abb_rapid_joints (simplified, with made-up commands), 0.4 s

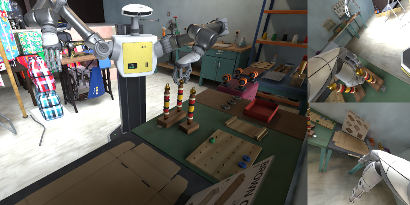R joints 30 147 -46 117 -33 34 162, 424 -473 1078, 0 0 -100, 100 0 0, 104, tips 9 -10 133, 25 112 135, 7 113 135, -11 113 131. L joints 101 61 -82 102 130 -56 -34, 609 86 1002, 0 1 -100, -1 100 1, 27, tips 15 -29 134, 26 -73 136, 6 -72 135, -11 -43 71. Torso joints 585. Base. Camera 1362 -345 1305, -84 32 -44, 35 94 1
T_ROB_R: MoveAbsJ [29.5,146.8,-46.3,117.3,-32.8,33.5,162.4], v10, fine, tool0;
T_ROB_R: g_MoveTo 103.7;
T_ROB_R: Set_thumb [8.8,-10.0,133.1];
T_ROB_R: Set_index [24.9,112.3,134.9];
T_ROB_R: Set_middle [6.5,112.7,135.3];
T_ROB_R: Set_ring [-11.4,113.1,131.3];
T_ROB_L: MoveAbsJ [101.3,60.5,-82.1,102.3,129.5,-56.4,-34.2], v10, fine, tool0;
T_ROB_L: g_MoveTo 27.3;
T_ROB_L: Set_thumb [15.0,-28.9,134.5];
T_ROB_L: Set_index [26.0,-72.7,135.6];
T_ROB_L: Set_middle [6.2,-72.0,135.0];
T_ROB_L: Set_ring [-11.1,-43.2,70.7];
Set_torso [585.3];
Set_base [0.0,0.0,0.0];

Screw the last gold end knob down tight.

T_ROB_R: MoveAbsJ [29.4,146.8,-46.1,117.2,-32.8,33.5,162.4], v10, fine, tool0;
T_ROB_R: Set_thumb [8.8,-9.9,133.1];
T_ROB_L: MoveAbsJ [103.9,62.7,-86.2,107.5,123.7,-49.2,-20.7], v60, fine, tool0;
T_ROB_L: g_MoveTo 27.5;
T_ROB_L: Set_thumb [15.2,-29.0,134.5];
T_ROB_L: Set_index [25.9,-72.4,135.5];
T_ROB_L: Set_middle [7.2,-73.0,135.0];
T_ROB_L: Set_ring [-11.2,-43.0,71.0];
